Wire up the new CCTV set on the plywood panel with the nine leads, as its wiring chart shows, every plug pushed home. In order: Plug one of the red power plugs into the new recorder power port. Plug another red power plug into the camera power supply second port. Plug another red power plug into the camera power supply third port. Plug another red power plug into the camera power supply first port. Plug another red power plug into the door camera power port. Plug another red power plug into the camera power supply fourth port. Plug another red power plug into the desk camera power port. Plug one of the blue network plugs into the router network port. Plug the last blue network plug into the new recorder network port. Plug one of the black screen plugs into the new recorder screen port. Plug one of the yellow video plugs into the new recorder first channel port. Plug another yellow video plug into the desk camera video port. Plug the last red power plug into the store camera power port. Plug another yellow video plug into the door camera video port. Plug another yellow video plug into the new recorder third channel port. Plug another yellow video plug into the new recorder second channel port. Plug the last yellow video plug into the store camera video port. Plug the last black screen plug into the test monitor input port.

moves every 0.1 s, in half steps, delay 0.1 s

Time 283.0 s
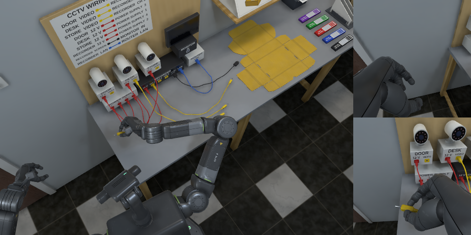C563 R424806388436576484474499597001t516536624i516558625m507545563r490543556l478542551e538789385 L349796340536588531565500424017t515475624i515430625m506457574r490460566l479461559e329802246

hold
hold
Rt502509498
hold
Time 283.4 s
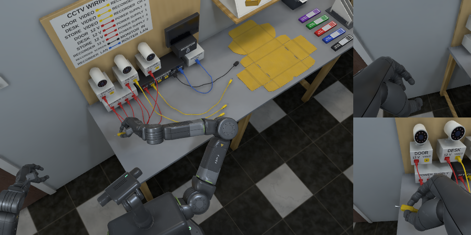C563 R425806388436576484474499597001t516536624i516558625m507545563r490543556l478542551e538790385 L349796340536588531565500424017t515475624i515430625m506457574r490460566l479461559e329802246

hold
hold
hold
L502498500
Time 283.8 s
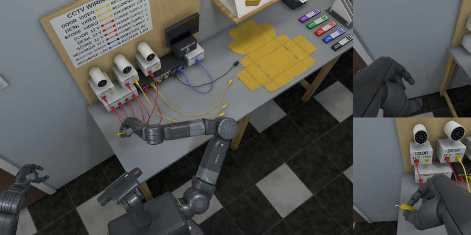C563 R425806388436575484474498597001t517536624i516558625m507545563r490543556l478542551e538790385 L349796340536588531565500424017t515475624i515430625m506457574r490460566l479461559e329802246

hold
hold
hold
R504500502500508500500
R507502507500518502500
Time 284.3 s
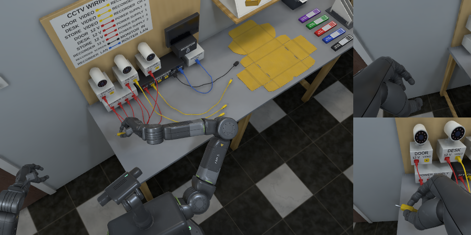C563 R425806388436575484475499597001t517536624i516558625m507545563r490543556l478542551e538790385 L349796340536588531565500424017t515475624i515430625m506457574r490460566l479461559e329802246

R509506511500526502500
R511508513500532502500
R511508513500536502500
R511508515500538502500
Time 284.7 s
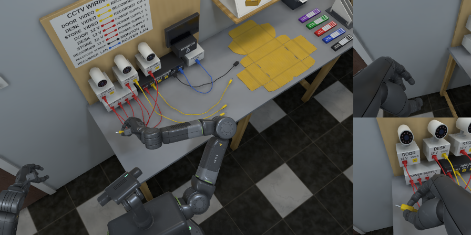C563 R426808391433575497494498600001t517536624i516558625m507545563r490543556l478542551e536788385 L349796340536588531565500424017t515475624i515430625m506457574r490460566l479461559e329802246

R511508515502538502500
R511508515502536502500
R511508515500536502500e464478499
R509508515500538502500e464474499
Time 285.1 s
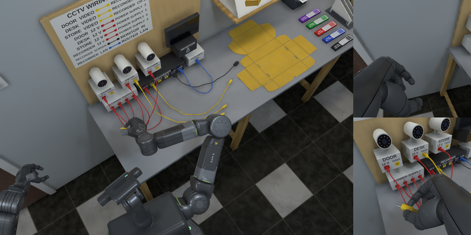C563 R428810396434573516521498598001t517536624i516558625m507545563r490543556l478542551e531784385 L349796340536588531565500424017t515475624i515430625m506457574r490460566l479461559e329802246

R509508515500538502500e460476499
R509508515500536502500
R508510519500536502500
R504510526500538502500
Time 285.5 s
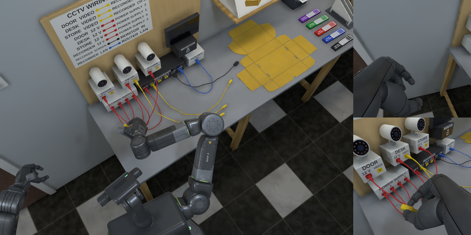C563 R430812400439572533546498589001t517536624i516558625m507545563r490543556l478542551e523779385 L349796340536588531565500424017t515475624i515430625m506457574r490460566l479461559e329802246

R493510539500538502500
R482510554500536502500e444484496
R470508573500534502500e435480491
R463506585502534502500t501510496i502489496e429492496
